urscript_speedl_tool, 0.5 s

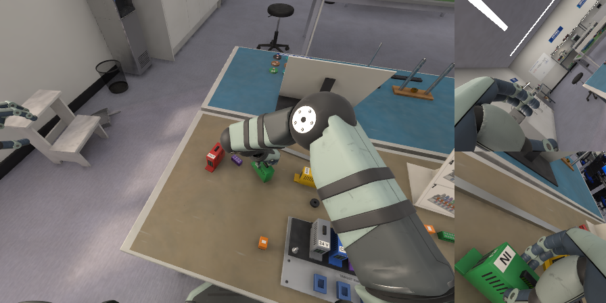R 136 607 408, -1 100 1, 90 0 43, 32, tips 13 15 105, 20 59 106, 5 60 106, -9 34 55. L -420 311 295, 23 76 61, -26 65 -72, 40, tips 13 -13 104, 20 -65 106, 6 -66 105, -8 -34 55. Base. Head 0 53. Camera 1492, 0 80 61, 100 0 0

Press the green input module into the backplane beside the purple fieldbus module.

speedl(in_tool([0.002, 0.000, -0.105, 0.00, 0.00, -0.11]), a=5) # right
rq_move(211) # right
set_thumb([0.004, 0.031, -0.012]) # right
set_index([-0.002, -0.019, -0.005]) # right
set_middle([-0.001, -0.017, -0.007]) # right
set_ring([0.000, 0.000, -0.005]) # right
speedl(in_tool([0.000, 0.000, 0.000, 0.00, 0.00, 0.00]), a=5) # left
rq_move(127) # left
set_thumb([0.000, 0.000, 0.000]) # left
set_index([0.000, 0.000, 0.000]) # left
set_middle([0.000, 0.000, 0.000]) # left
set_ring([0.000, 0.000, 0.000]) # left
set_base([0.000, 0.000, 0.000])
set_head([0.00, 0.00])
